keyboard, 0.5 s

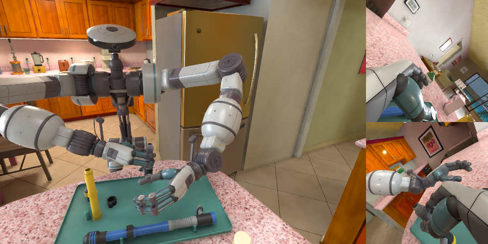R -130 422 677, 72 41 55, 61 -1 -79, 20, tips 22 37 153, 29 77 154, 6 79 154. L -116 418 468, -98 20 -7, -7 -1 100, 63, tips 22 -16 153, 30 -99 154, 6 -100 154. Camera 585, 1 38 93, 100 -2 0

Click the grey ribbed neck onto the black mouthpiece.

R> d5 f20 s2 i3 e7 l4 x15
